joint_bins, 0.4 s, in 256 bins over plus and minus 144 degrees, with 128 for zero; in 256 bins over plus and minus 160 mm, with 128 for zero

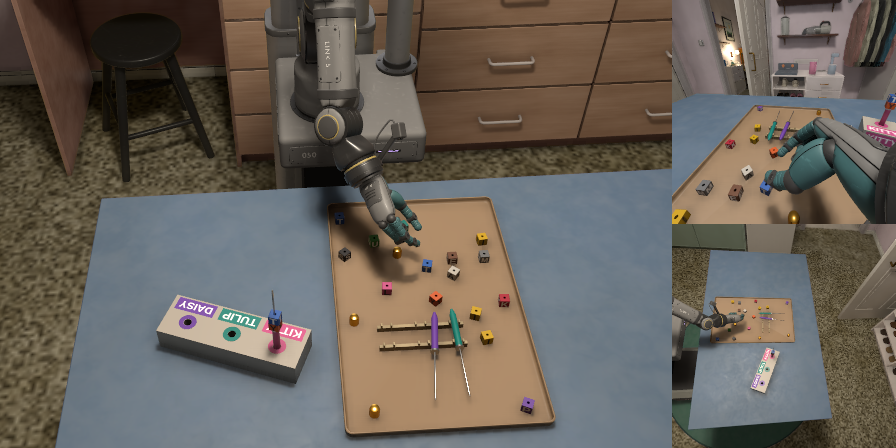R joints 0 12 0 135 -55 -31 92, 481 114 925, 16 69 -71, 97 -22 0, 13, tips 13 21 104, 13 57 105, 6 36 62. Torso joints 515. Base. Camera 1356 -87 1852, -70 6 -71, 8 100 0

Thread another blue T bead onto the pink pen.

127 134 127 127 134 124 121 41 128 128 128 128 128 128 128 128 128 128 128 128 128
